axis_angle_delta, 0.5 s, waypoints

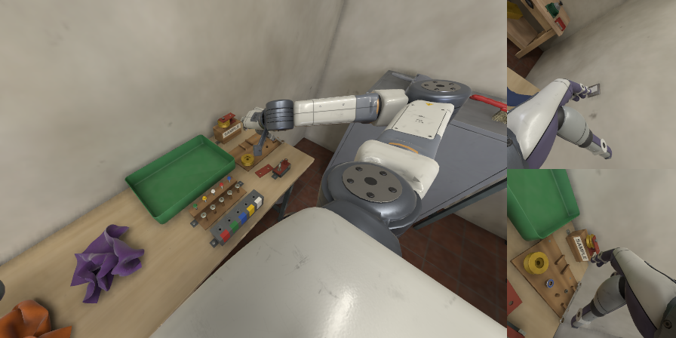R 439 -451 183, 15 -54 -83, 98 19 6, 96, tips 15 -12 123, 24 105 124, 6 106 125, -10 40 66, -22 39 60. L 468 480 592, 98 19 9, 16 -94 29, 96, tips 15 12 123, 21 -106 124, 4 -106 125, -13 -107 122, -28 -104 102. Base. Head -47 51. Camera 102 -56 594, 43 -47 -77, -73 -68 0

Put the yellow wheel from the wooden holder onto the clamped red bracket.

right position: -2.2 -2.3 -0.8; rotation: -0.47 0.86 -0.19 3.8; thumb: 0.0 0.0 0.0; index: 0.0 0.0 0.0; middle: -0.1 0.0 0.0; ring: 0.0 0.0 0.0; little: 0.0 0.0 0.0
left position: 0.0 0.0 0.0
base: 0.0 0.0 0.0
